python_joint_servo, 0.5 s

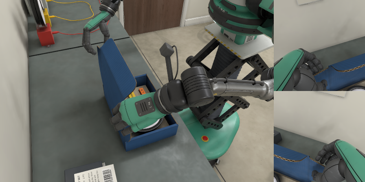R joints 96 30 -84 81 68 -52 69, 660 -4 225, 6 48 -88, 100 -4 4, 24, tips 15 28 124, 21 67 125, 4 68 125, -13 69 122, -28 71 109. L joints 73 46 -39 64 81 -69 11, 673 312 228, 1 -47 -88, -100 4 -3, 26, tips 15 -27 124, 21 -68 125, 4 -67 125, -13 -69 122, -28 -71 109. Torso joints 240. Base. Camera 797 648 687, -28 -64 -72, -92 40 1
right.servo_j([1.682, 0.518, -1.469, 1.408, 1.180, -0.900, 1.201])
right.gripper.move(0.024)
right.move_thumb(0.015, 0.028, 0.124)
right.move_index(0.021, 0.067, 0.125)
right.move_middle(0.004, 0.068, 0.125)
right.move_ring(-0.013, 0.069, 0.122)
right.move_little(-0.028, 0.071, 0.109)
left.servo_j([1.274, 0.807, -0.677, 1.116, 1.412, -1.197, 0.195])
left.gripper.move(0.026)
left.move_thumb(0.015, -0.027, 0.124)
left.move_index(0.021, -0.068, 0.125)
left.move_middle(0.004, -0.067, 0.125)
left.move_ring(-0.013, -0.069, 0.122)
left.move_little(-0.028, -0.071, 0.109)
torso.move(0.240)
base.move(0.000, 0.000, 0.000)

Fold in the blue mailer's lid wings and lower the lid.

right.gripper.move(0.012)
right.move_thumb(0.015, 0.034, 0.124)
right.move_index(0.021, 0.059, 0.126)
right.move_middle(0.004, 0.059, 0.126)
right.move_ring(-0.013, 0.059, 0.122)
right.move_little(-0.028, 0.061, 0.109)
left.gripper.move(0.013)
left.move_thumb(0.015, -0.033, 0.124)
left.move_index(0.021, -0.059, 0.125)
left.move_middle(0.004, -0.059, 0.125)
left.move_ring(-0.013, -0.060, 0.122)
left.move_little(-0.028, -0.061, 0.110)
